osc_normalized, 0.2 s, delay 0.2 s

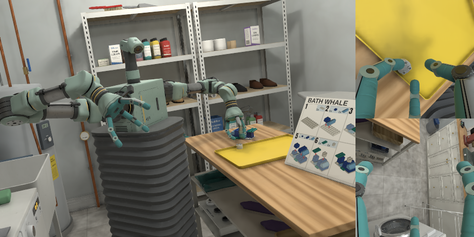R 339 -431 306, 78 1 -62, 29 -90 34, 142, tips 0 -82 147, 71 41 147, -71 41 147. L 421 269 72, 27 -32 -91, 57 -70 42, 40, tips 0 28 147, 24 -14 147, -24 -14 147. Base. Camera 943 -1198 501, -50 85 -19, 87 48 -13

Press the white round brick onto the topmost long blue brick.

[0.000, 0.000, 0.000, 0.000, 0.000, 0.000, -1.00, 0.000, 0.000, 0.000, 0.000, 0.000, 0.000, 0.000, 0.000, 0.000, 0.001, 0.000, -0.066, 0.000, 0.000, 0.000, 0.44, 0.000, 0.000, 0.000, 0.000, 0.000, 0.000, 0.000, 0.000, 0.000, 0.000, 0.000, 0.000]
